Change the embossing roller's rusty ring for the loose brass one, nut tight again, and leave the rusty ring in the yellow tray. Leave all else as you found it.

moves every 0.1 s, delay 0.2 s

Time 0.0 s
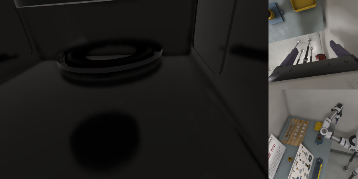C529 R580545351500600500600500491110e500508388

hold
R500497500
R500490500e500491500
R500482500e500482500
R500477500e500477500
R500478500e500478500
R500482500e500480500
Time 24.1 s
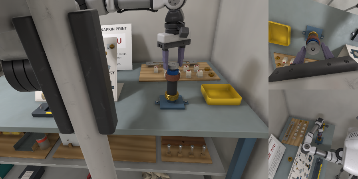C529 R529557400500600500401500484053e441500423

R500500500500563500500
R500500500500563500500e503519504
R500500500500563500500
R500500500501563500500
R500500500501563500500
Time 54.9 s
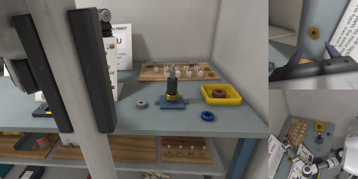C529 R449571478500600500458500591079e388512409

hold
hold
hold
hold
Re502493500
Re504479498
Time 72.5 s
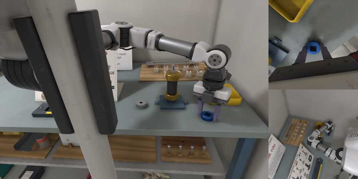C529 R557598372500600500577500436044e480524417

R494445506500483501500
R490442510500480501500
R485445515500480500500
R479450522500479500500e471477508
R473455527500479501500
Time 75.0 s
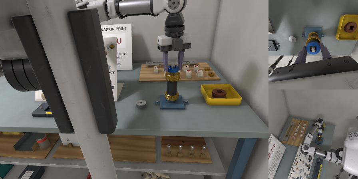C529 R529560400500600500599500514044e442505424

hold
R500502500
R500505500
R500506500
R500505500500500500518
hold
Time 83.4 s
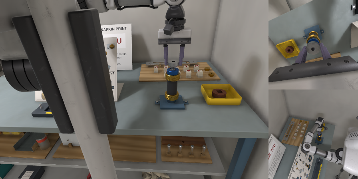C529 R529554400500600500402500519043e441497422

R499504500500504500500
R500502500501524500500
R500502500501547500500
R500502500500561500500
R500502500500564500500
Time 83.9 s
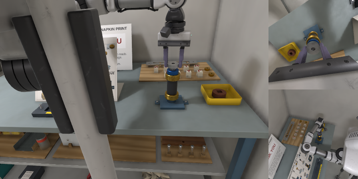C529 R529556400500600500413500549043e442500423

R500502500500564500500
R500502500500564500500
R500502500500564500500
R500502500500564500500
R500502501500564500500e503519503
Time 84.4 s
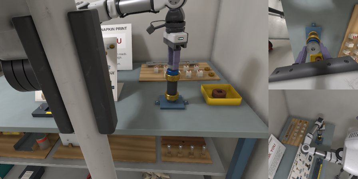C529 R529556400500600500506500600043e443507425

R500502501500564500500
R500502500500564500500e500500500
R500502500500564500500
R500502500500564500500
R500502501500564500500e500506501
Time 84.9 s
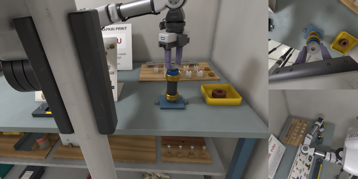C529 R529556400499600500593501537043e444511425

R500502500500564499500e498494499
R500502500500563499500
R500502500500563500500
R500502500500564500500e500501500
R500502500500564499500e499496499
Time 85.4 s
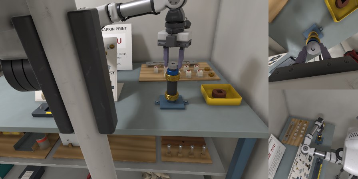C529 R529556400499600500574500433043e444512425

R500503501500559500510
R500502501500539500500
hold
hold
R500502500
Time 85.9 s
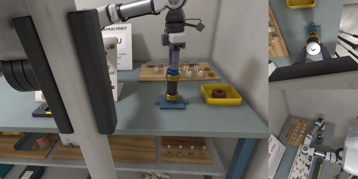C529 R529556400499600500504500400050e444512425

hold
hold
hold
R500500500500476500500
R500499500500451500500
R500499500500438500500
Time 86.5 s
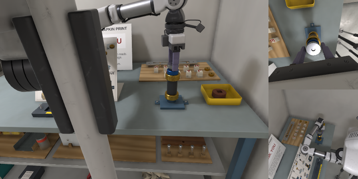C529 R529557400500600500506500400053e444512425

R500500500500437500500
R500500500500437499500
R500500500500437500500
R500500500500437500500
R500500500500437500500
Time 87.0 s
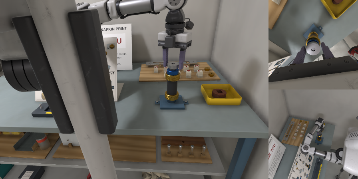C529 R529557400500600500591500459053e442504424

R500500500500437499500
R500499500500437499500
R500500500499437500500e498490497
R500500500499437500500e500497499
R500500500500437500500e499497499
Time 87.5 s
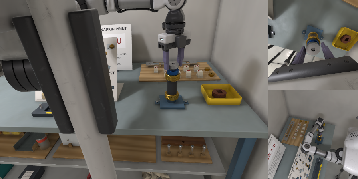C529 R529556400500600501577500564053e441496422

R500500500500437500500e500502501
R500499500500437500500
R500500500500438500500e500500500
R500500500500437500500e500501500
R500500500500437500500e498502501
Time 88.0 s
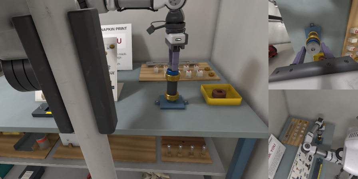C529 R529556400500600500476500597053e441495421

R500499500500437500500e500502501
R500500500500437500500
R500500500500437500500e500503501
R500500500500437500500e500501500
R500500500500437500500e500501500
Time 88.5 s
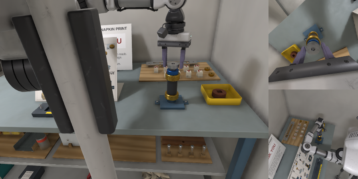C529 R529556400500600500402500521053e441495421

R500500500500441500460e500500500
R500500500500461500460
R500500500500482500460
hold
R500500500500499500460
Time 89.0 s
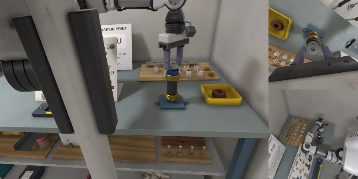C529 R529556400500600500423500437053e441495421

R500500500500500500490
R500500500500500500490
R500500500500500500490
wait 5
R500500500500525500500
R500500500500550500500e502519506
R500500500500563500500
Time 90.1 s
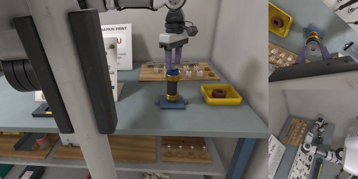C529 R529556400500600500417500444043e441496422

R500500500500563500500
R500500500500563500500
R500500500500563500500
R500500500500563500500
R500500500501564500500
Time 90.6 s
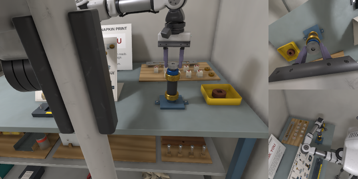C529 R529556400500600500413500549043e442506424

R500500500501564500500e503517503
R500500500500563500500
R500500500500563500500e501506501
R500500500500563500500e499494499
R500500501500563500500
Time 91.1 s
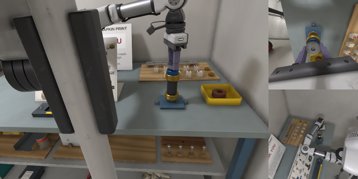C529 R529557399499600500507500600043e444512425

R500500501500563500500
R500500501500564500500e498497500
R500500501500564499500
R500500501500563499500
R500500501500563500500e499504501
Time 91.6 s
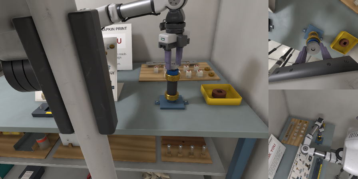C529 R529557399500600500593501537043e444511425

R500500501500563500500e498492499
R500500501500563499500
R500500501500563499500
R500500501500564500500e500500500
R501500501500564500500e499493499
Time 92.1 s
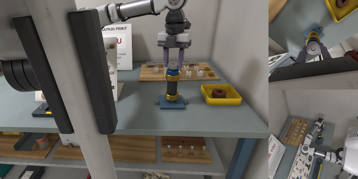C529 R529557399499600500574500433043e444513426

R501500501500559499510
R500500501500538499500
R500500501500515500500
hold
R501500500500500500500
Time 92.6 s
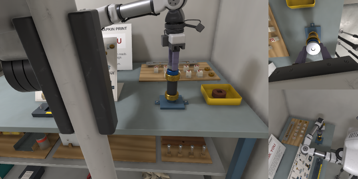C529 R529557400500600500504500400043e443512425

hold
hold
hold
R499500500500475500500
R499500500500450500500
R500500500500438500500
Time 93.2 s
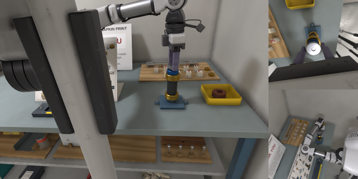C529 R529557400500600500506500400053e444512425

R500500500500437500500
R500500500500437499500
R500500500500437499500
R500499500500437500500
R500500500499437500500
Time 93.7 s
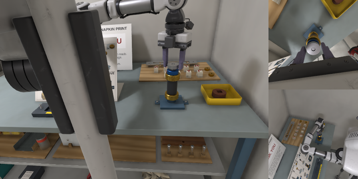C529 R529557400500600500591500459053e442504424

R500500500499437500500
R500500500500437500500
R500500500500437500500e499489497
R500500500500437499500e499499500
R500500500500437499500e499500500
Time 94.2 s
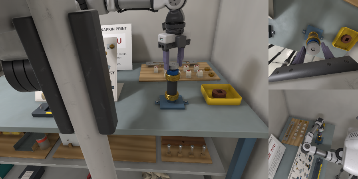C529 R529557400499600500583500555053e442497422

R500500500500438500500e500503501
R500500500500438500500
R500500500500437500500e500503501
R500500500500437500500e500503501
R500500500499437500500e500500500
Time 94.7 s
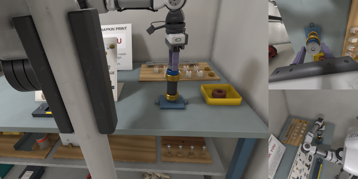C529 R529557400500600500488500599053e441496422

R500500500500437500500e500499500
R500500500500437500500
R500500500500437500500e500503501
R500499500500437500500e500501500
R500500500500437500500e500501500
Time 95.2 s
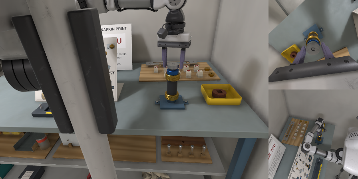C529 R529557400500600500402500522053e441495421

R500500500500441500460e500500500
R500500500500460500460
R500500500500482500460
R500500500500495500460
R500500500500499500490
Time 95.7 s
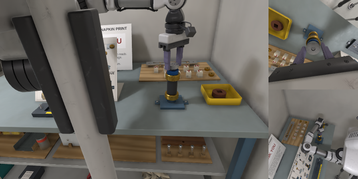C529 R529557400500600500423500436043e441495421

R500500500500501500490
R500500500500501500490
hold
hold
hold
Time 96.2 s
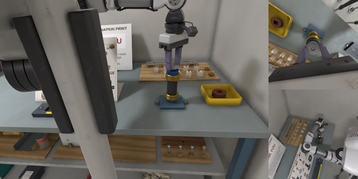C529 R529557400500600500424500435042e441495421

hold
R500500500500525500500
R500500500500550500500e502519506
R500500500500562500500
R500500500500563500500
R500500500500563500500
R500500500500563500500
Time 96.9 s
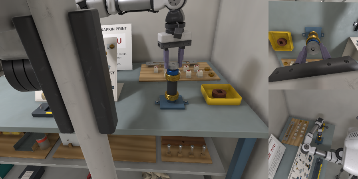C529 R529557400500600500400500507042e442503424

R500500500500563500500
R500500500500564500500
R500500500500564500500e503517503
R500500500500563500500
R500500500500563500500
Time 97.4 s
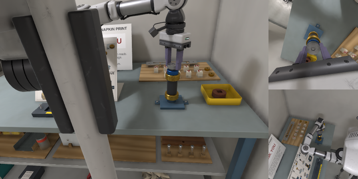C529 R529557400500600500463500593042e443510425

R500500500500563500500e498497500
R500500501500563500500
R500500501500563500500
R500500501500564499500e499502500
R500500501500564499500e497493499
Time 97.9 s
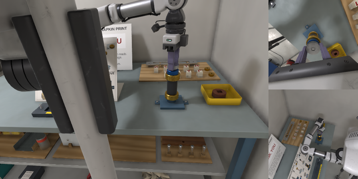C529 R529557399499600500567501574042e444513426

R500500501501563500500
R500500501501563500500
R500500501500563500500e499499500
R500500501500563500500e499494499
R500500501500563500500
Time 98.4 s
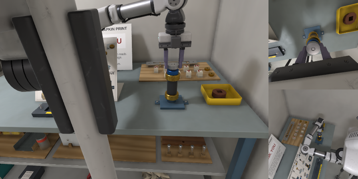C529 R529557399499600500596500471042e444512425

R500500501500563500500
R501500501500563500500
R501500501500560500511
R501500501500539499500
hold
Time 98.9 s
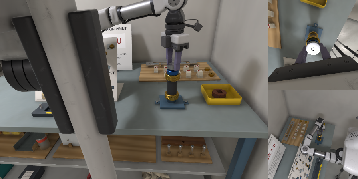C529 R529557399499600500527500404042e444515426

R500500500500503500500
hold
hold
hold
R500500500500475500500e496482498
R500500500500450500500e495471496
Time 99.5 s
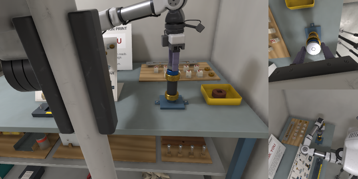C529 R529557400500600500503500400053e444516426

R500500500500437500500
R500500500499437500500
R500500500499437500500
R500500500500437500500
R500500500500437500500e497490498
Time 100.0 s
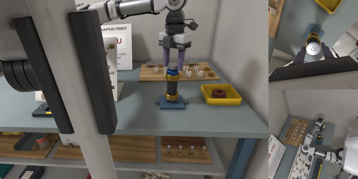C529 R529557400500600500580500440053e442505424

R500500499500437500500
R500500500500437500500
R500500500500437500500
R499500500500437500500
R500500500500438499500e498491497
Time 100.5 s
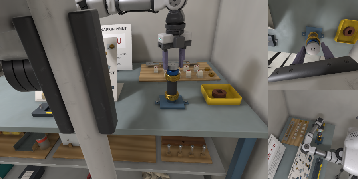C529 R529557400499600500589500546053e442498422

R500500500500437499500e499501500
R500500500500437500500e500506502
R500500500500437500500e500500500
R500500500500437500500e500502501
R500500500500437500500
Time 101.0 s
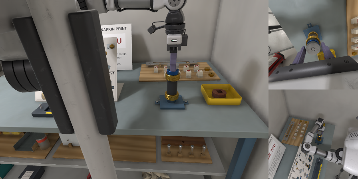C529 R529557400500600500498500600053e441496422

R500500500500437500500e500501501
R500500500500437500500e500502501
R500500500500437499500e500501500
R500500500500437500500e499503501
R500500500500437500500
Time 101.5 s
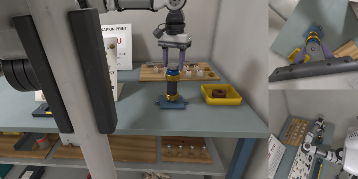C529 R529557400500600500409500542053e441496422

R500500500500437500500e500500500
R500500500500441500460e500500500
R500500500500461500460
R500500500500482500460
hold
